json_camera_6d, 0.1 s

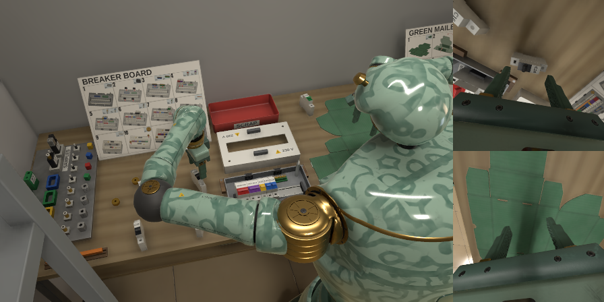R 448 -83 1137, 5 67 74, -54 -61 59, 64. L -93 53 1121, 4 67 74, -51 -62 59, 64. Base. Camera 1761, -5 -67 -74
{"right": {"position": [0.448, -0.083, 1.137], "rotation": [-0.842, 0.426, -0.332, -0.538, -0.605, 0.587], "gripper": 0.064}, "left": {"position": [-0.093, 0.053, 1.121], "rotation": [-0.859, 0.404, -0.315, -0.510, -0.623, 0.593], "gripper": 0.064}, "base": [0.000, 0.000, 0.000]}

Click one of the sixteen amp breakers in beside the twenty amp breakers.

{"right": {"position": [0.448, -0.083, 1.136], "rotation": [-0.842, 0.426, -0.332, -0.538, -0.605, 0.587], "gripper": 0.064}, "left": {"position": [-0.092, 0.064, 1.133], "rotation": [-0.859, 0.404, -0.315, -0.510, -0.622, 0.594], "gripper": 0.064}, "base": [0.000, 0.000, 0.000]}
